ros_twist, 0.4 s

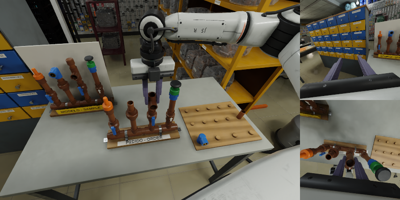R 465 -183 252, 0 -1 -100, -25 -97 0, 32. L 415 485 243, 96 21 -21, 21 -98 0, 62. Base. Head -24 45. Camera 144 -33 606, 65 -29 -71, -41 -91 0

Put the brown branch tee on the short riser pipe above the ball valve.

right_twist: {linear: {x: 0.000, y: 0.000, z: 0.000}, angular: {x: 0.00, y: 0.00, z: 0.00}}
right_gripper: {position: 0.054}
left_twist: {linear: {x: 0.000, y: 0.000, z: 0.000}, angular: {x: 0.00, y: 0.00, z: 0.00}}
left_gripper: {position: 0.062}
cmd_vel: {linear: {x: 0.000, y: 0.000}, angular: {z: 0.000}}
head: {pan: 0.00, tilt: 0.00}
